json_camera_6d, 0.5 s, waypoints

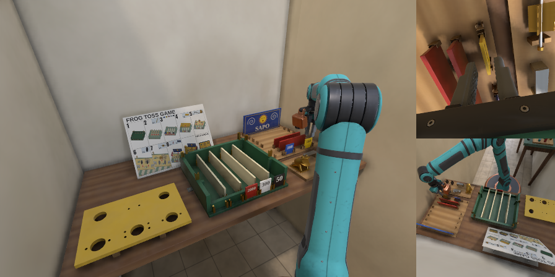R 550 -27 1046, 6 90 43, 41 37 -83, 24. Base. Camera 1354, -6 -90 -43
{"arm": {"position": [0.550, -0.027, 1.046], "rotation": [0.911, -0.223, 0.348, 0.410, 0.372, -0.833], "gripper": 0.024}, "base": [0.000, 0.000, 0.000]}

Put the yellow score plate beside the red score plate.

{"arm": {"position": [0.552, 0.005, 1.062], "rotation": [0.911, -0.222, 0.349, 0.410, 0.371, -0.833], "gripper": 0.024}, "base": [0.000, 0.000, 0.000]}
